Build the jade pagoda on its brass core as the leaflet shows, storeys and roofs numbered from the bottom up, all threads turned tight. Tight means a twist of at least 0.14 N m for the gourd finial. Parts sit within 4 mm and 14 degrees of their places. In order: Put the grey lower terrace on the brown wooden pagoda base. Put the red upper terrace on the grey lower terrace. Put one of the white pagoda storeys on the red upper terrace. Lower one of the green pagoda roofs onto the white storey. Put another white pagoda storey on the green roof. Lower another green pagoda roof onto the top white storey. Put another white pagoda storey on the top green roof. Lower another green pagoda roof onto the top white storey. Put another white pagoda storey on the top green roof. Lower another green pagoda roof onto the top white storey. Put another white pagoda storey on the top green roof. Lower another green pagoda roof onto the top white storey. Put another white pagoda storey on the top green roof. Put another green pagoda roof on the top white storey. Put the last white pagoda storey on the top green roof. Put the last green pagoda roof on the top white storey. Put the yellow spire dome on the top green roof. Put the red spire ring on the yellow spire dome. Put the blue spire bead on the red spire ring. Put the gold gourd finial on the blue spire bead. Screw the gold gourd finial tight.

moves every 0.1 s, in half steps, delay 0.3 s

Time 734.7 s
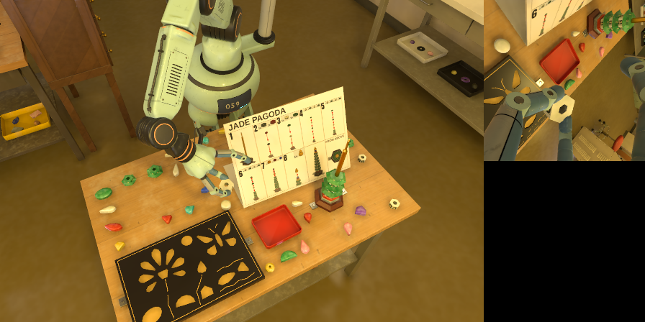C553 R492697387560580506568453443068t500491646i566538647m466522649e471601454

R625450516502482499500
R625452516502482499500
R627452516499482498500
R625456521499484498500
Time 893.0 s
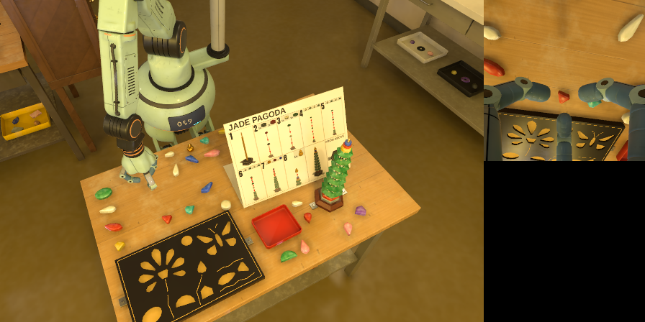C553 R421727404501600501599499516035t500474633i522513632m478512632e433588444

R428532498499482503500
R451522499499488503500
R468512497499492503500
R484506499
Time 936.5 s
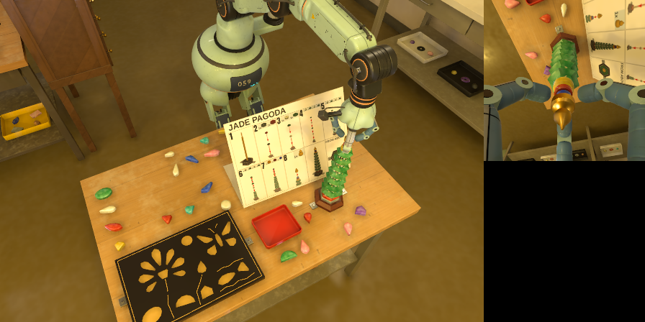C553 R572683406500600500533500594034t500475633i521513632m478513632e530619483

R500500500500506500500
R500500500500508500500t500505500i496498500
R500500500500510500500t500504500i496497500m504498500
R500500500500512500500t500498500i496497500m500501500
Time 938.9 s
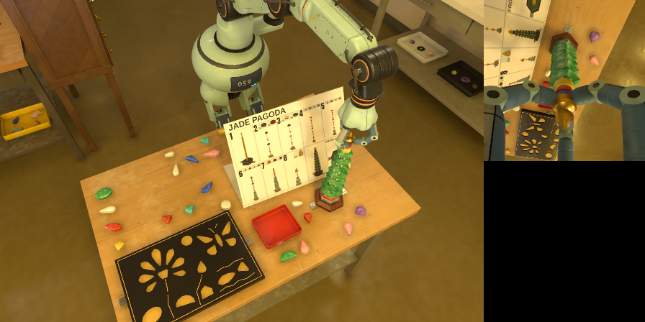C553 R572683406500600500517500401021t500482631i516508632m485511632e531620483

R496498502499554498500i486497492m509489492
R496498502500552500500
R498498501500550500500
R499498503500538500500i485500492m507487492
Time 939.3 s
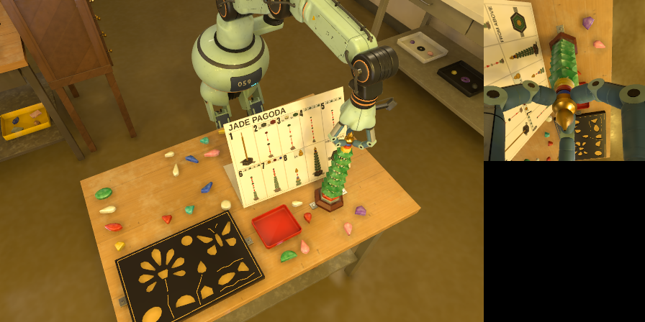C553 R572683406500600500473500404021t500482631i517506632m486513632e531620483

R498498501500496500500
hold
Ri484501491m507486492
hold
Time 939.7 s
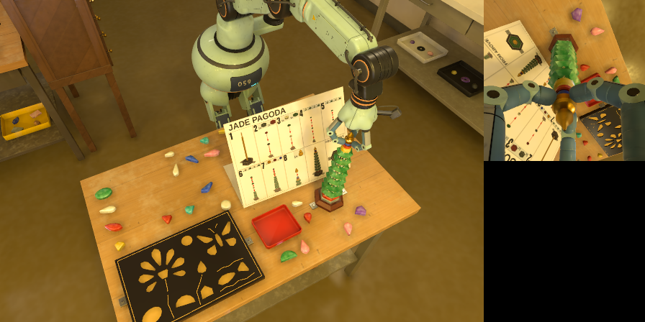C553 R572683406500600500441500419021t500482631i517505632m487514632e531620483

hold
R497498504500514500500
R497498504500526500500
R498498501500520500500i484502492m507485491
hold
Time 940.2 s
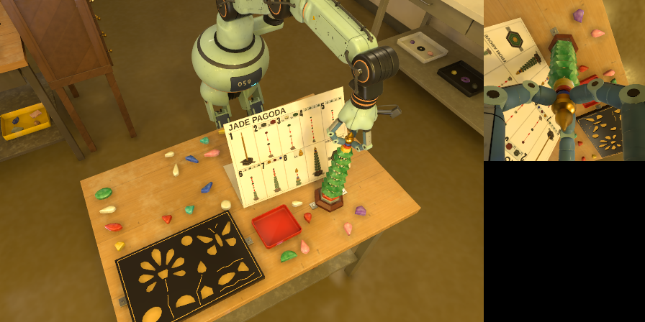C553 R572683406500600500448500415020t500482631i516506632m486513632e531620483

hold
R497498504500488500500t500505497i489498494m507491494
R497498504500476500500t500502499i496500498m502496498
R497498504500482500500t500499500i501500500m500501500
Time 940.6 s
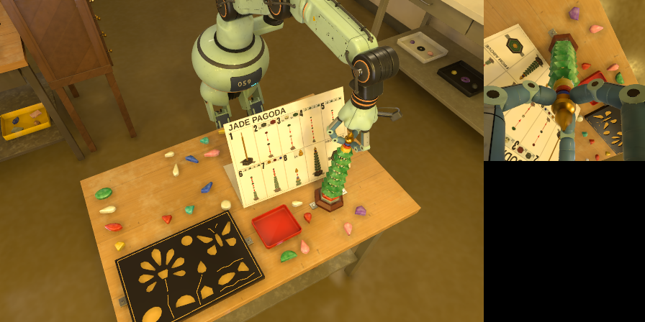C553 R572683406500600500438500422020t500482631i516506632m486513632e531621483

R496494502t500497500i503501500m498502500
R498486501t500495501i504502500m496502500
R498478501t500486502i514510504m483506504
R501464502t500483509i521516512m480508512
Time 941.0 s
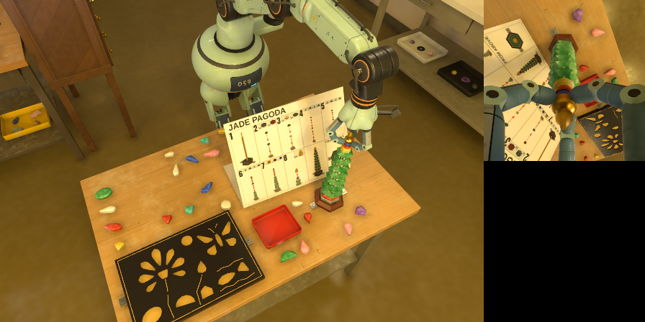C553 R572683406500600500447500415022t500481632i517507632m485513632e531620483

R501450502t500482512i516512512m483506512
R496438506t500489510i508506508
R493432512
R488432521t500497502
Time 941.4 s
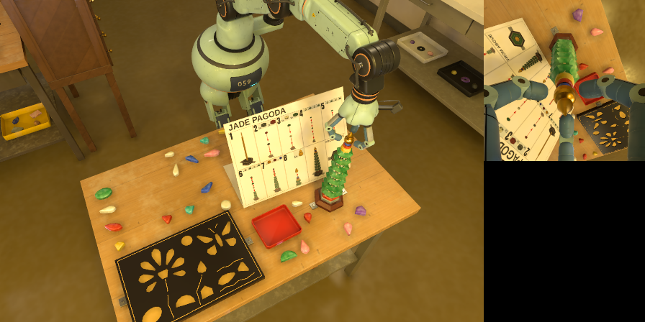C553 R572678406500600500447500415049t500468635i529515637m473518637e531620483

R485438529t500500499i499500500
R483450534
R483462534t500501499
R488480521
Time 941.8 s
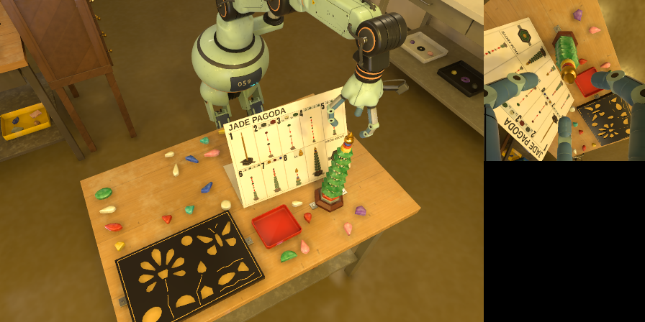C553 R570664409500600500447500415069t500457646i538521645m464522645e530617484

hold
R500502500
hold
hold
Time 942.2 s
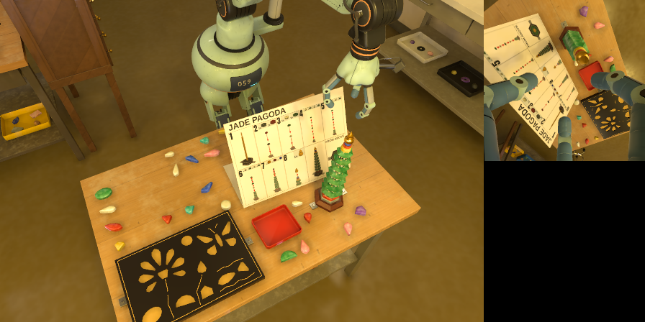C553 R567655415500600499447499415069t500458644i537521645m464522645e526606491

hold
hold
hold
hold
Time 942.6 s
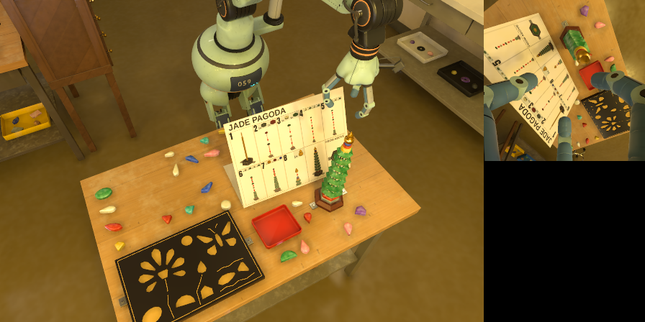C553 R567656415500600500447500415069t500458644i537521645m464522645e526605491

hold
hold
hold
hold
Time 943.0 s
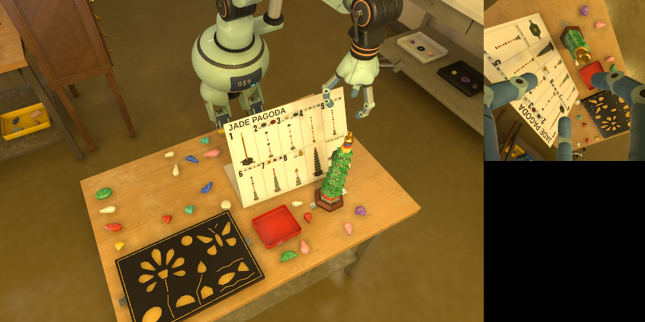C553 R567656415500600500447500415069t500458644i537521645m464522645e526606491

hold
hold
hold
hold
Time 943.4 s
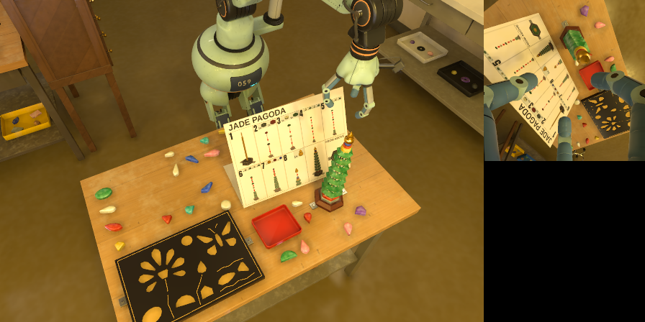C553 R567656415500600500447500415069t500458644i537521645m464522645e526606491

done
